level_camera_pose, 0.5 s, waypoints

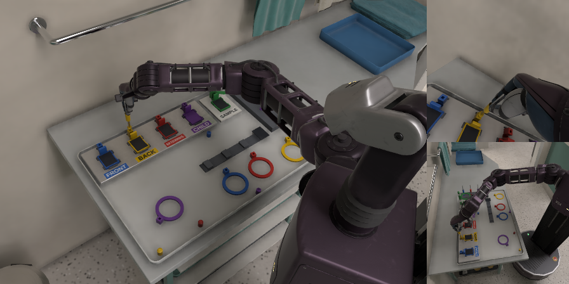R -192 798 797, -12 99 -7, -52 0 86, 0, tips 13 31 105, 14 45 106, 5 37 59, -8 35 52, -18 33 48. Base. Camera 1684, 5 76 65, 100 -7 0
R452699449488599493448500586000t500500500i500500500m500500500r500500500l500500500 B500500500

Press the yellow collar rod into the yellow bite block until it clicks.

R452703448t501504499i500496499l501500501
